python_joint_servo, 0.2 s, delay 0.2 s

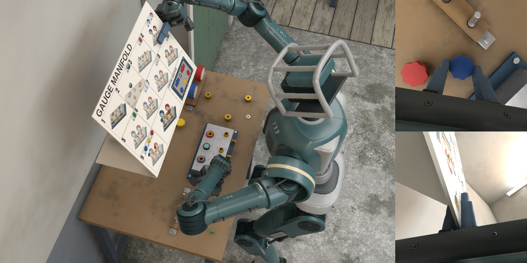R joints 119 22 -82 53 -8 60 -24, 517 23 642, -2 100 0, -87 -2 50, 3. L joints 97 42 -127 136 -125 75 -48, 331 187 24, 27 14 -95, 50 -87 1, 38. Torso joints 386. Base. Camera 80 984 1784, 17 -51 -85, -95 -30 -1
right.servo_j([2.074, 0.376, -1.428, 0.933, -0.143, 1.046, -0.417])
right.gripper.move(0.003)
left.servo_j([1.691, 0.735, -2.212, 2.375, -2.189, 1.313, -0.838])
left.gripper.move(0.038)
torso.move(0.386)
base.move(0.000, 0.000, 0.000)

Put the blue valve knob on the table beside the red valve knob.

right.servo_j([2.070, 0.379, -1.422, 0.939, -0.137, 1.035, -0.420])
right.gripper.move(0.000)
left.servo_j([1.693, 0.735, -2.212, 2.379, -2.188, 1.316, -0.836])
left.gripper.move(0.052)
